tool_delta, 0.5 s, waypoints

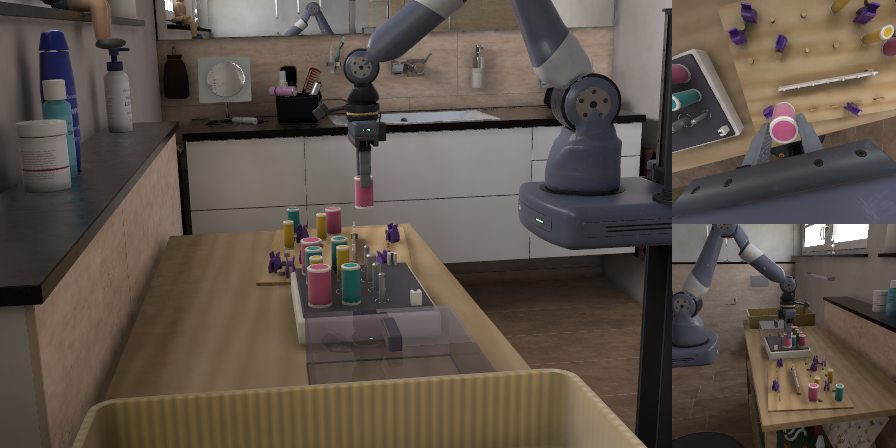R 47 290 1609, 0 100 1, -10 -1 100, 37. Base. Camera 1256, -1 23 97, 100 3 0

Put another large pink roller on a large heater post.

R545307499501500500494 B500500500
